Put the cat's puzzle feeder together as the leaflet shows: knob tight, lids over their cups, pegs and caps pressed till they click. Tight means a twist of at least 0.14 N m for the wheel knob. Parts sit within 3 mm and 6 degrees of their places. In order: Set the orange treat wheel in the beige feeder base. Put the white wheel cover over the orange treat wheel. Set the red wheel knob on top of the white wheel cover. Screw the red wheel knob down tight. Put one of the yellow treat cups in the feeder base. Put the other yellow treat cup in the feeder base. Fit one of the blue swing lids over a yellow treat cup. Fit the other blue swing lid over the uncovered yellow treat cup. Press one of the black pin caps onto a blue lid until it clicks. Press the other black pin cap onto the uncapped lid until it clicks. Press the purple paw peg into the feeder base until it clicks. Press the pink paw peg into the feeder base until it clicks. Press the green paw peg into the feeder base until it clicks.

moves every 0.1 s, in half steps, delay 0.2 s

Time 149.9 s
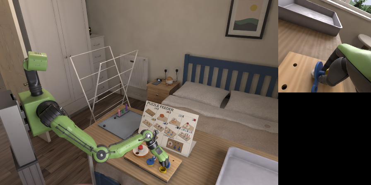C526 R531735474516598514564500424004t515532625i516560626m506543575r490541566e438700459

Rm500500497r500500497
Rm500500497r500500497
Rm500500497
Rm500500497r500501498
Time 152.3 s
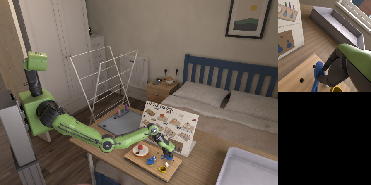C526 R539732486500600500593500463003t515533624i516559625m506544568r490542560e445692471

hold
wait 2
R500506500
R501512497
R501514497
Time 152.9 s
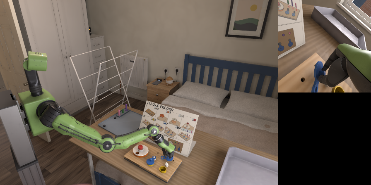C526 R539733486500600500593500464003t515533624i516559625m506544568r490542560e445692472

R500514500500498500500
R502512506500496500500
R506508511500494500500
R507508513502498499500
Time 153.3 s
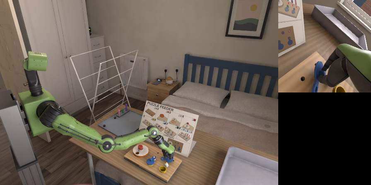C526 R539735486500600500593500464003t515533624i516559625m506544568r490542560e445693472

R505508509506504498500
R505510507509512497500
R502512506513516493500
R502512506514520493500
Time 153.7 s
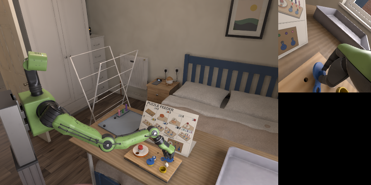C526 R540736488501600502594500465003t515533624i516559625m506544568r490542560e445692473

R502512506516520492500
R501508504516520490500
R500506500516520490500
R499504498516520490500
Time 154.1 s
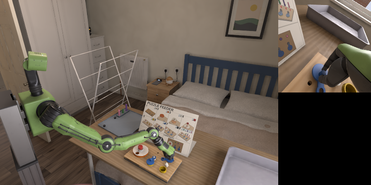C526 R540738489507599512588500452003t515533624i516559625m506544568r490542560e444694472

R498504501516520490500
R498504501513516489500
R498506501513514489500
R500504500510510492500
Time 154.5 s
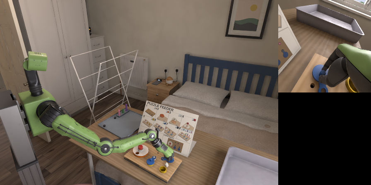C526 R540738489517596522579500439003t515533624i516559625m506544568r490542560e441697470

R500504500506506494500
hold
hold
hold
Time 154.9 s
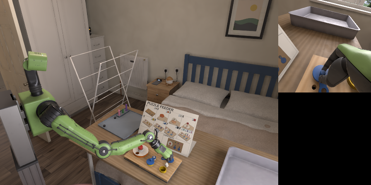C526 R540738489525593528574500433003t515533624i516559625m506544568r490542560e439700467

Rt500503499i500497499m500500499
Rt500501500i500499500m500501500
Rt500498500i500501500m500500501
Rt500497500i500503500m500500501
Rt500496500i500504500
Rt500493500i499507500m500500501r500499502
Rt500493500m500500502r500499504
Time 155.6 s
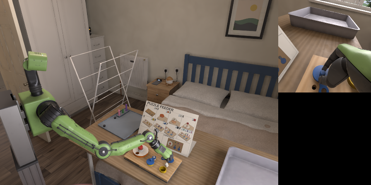C526 R540738489525593528574500433007t515531624i516562625m506544568r490542560e439700467

Rt500493500m500500502r500499504
Rm500500502r500500504
Rt500497500m500500502
R501502502499500503500t500499500m500500502
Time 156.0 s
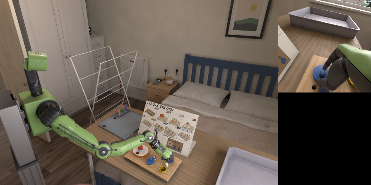C526 R540738489525593528574500433017t515524624i515568626m506544570r490540564e439700467

R501502504495496504500t500502500m500500502
R504502505492492507500t500503500m500500502
R504500505487486511500
R504500505483480512500m500500502
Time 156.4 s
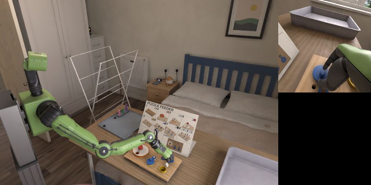C526 R540738489523594526576500434018t515523624i515568626m507544572r490541566e439699467

R504498505481476513500
R504498505481474513500
R504500505481472511500
R504502505480470509500
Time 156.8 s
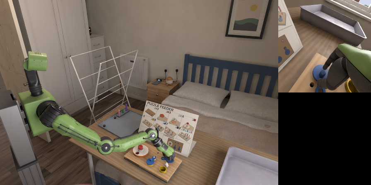C526 R540738489510598516585500447016t515525624i515568626m507544574r490541566e443696471

R504502505482470509500
R504500505481472507500
R502500506481470507500
R502502506480470505500
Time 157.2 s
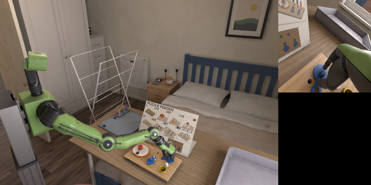C526 R541738490501600502595500468016t515525624i515568626m507544574r490541566e445692474

R501504504482470502500
R501504504482470502500
R502502506482470502500
R500502506481470500500
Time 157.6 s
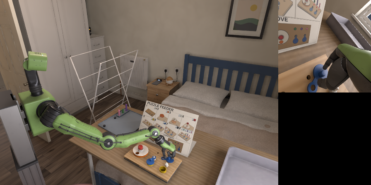C526 R541738490499599488600499491016t515525624i515568626m507544574r490541566e446691476

R500502506480470498500
R499504504480470498500
R498504505482472496500
R498504507481472494500
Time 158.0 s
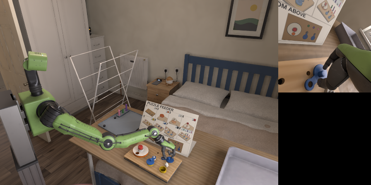C526 R541738490504596473599500514016t515525624i515568626m507544574r490541566e445692476

R498504507479470495500
R498504505479472495500
R498506505480472492500
R498506505481472490500
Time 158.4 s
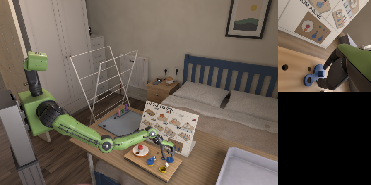C526 R540738490515591461593500536016t515525624i515568626m507544574r490541566e443696475

R497506503481472490500
R497506503481474490500
R498506505483476489500
R498506505488482489500
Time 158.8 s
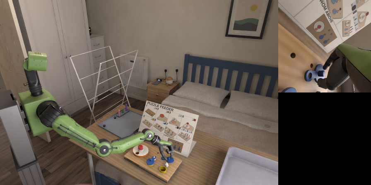C526 R540738490531582453584500555016t515525624i515568626m507544574r490541566e439700471

R497506503491488493500
R499504503494492496500
hold
hold
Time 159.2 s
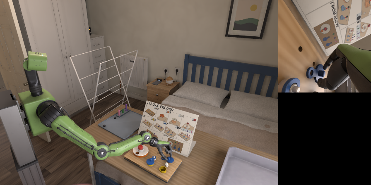C526 R540738490543576450576500565016t515525624i515568626m507544574r490541566e436704468

Rt500503500i500495500
Rt500511500i501489500
Ri500493500
Rt500504500i501493500
Rt500499500i500497499
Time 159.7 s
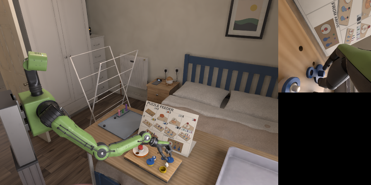C526 R540738491543575450575500566010t515529624i515564626m507544574r490541566e436704468

Rt500503499i501492498m500500498r500500499
Rt501506498m500500497r500500497
R501504502503504501500t501508498m500500497
R501504502506508504500m500500497r500500497
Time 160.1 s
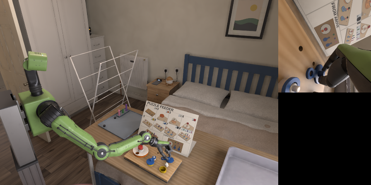C526 R540738491543575450575500566005t515531625i516558626m507544574r490541566e436704468

R503502503509512507500t500506498m500500497r500500497
R503502503512518509500i501494498m500500497
R503502501515522512500m500500497r500501498
R504502501517524511500
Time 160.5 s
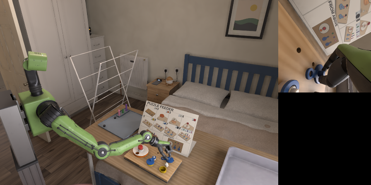C526 R540738491538579451579499561004t515532624i516558626m507544570r490541562e437703469

R504502501519526510500
R504502499518528509500
R504502499518526509500
R504502499517526507500
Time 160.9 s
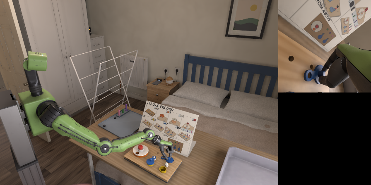C526 R540738491523587456589500546004t514532624i516558625m507544567r490542560e441698473

R504502499519528506500t502506499i501495499m500500499r500500499
R503502497518528504500
R503502497518528504500
R503504497518528502500
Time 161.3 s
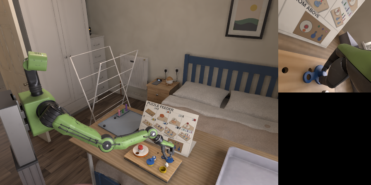C526 R541738490510594466596500527004t514532624i516558625m507544567r490542559e444694475

R503504497518528502500
R501504497517528500500
R501504497517528500500
R501504497516528498500
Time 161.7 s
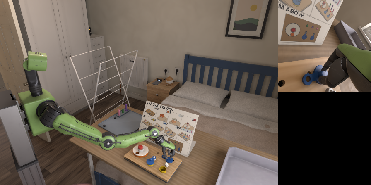C526 R541738490501598479600500505004t514532624i516558626m507544567r490542559e446691476

R501504497516528498500
R501504497516528497500
R501504497518528496500t503507498
R499504498517528494500
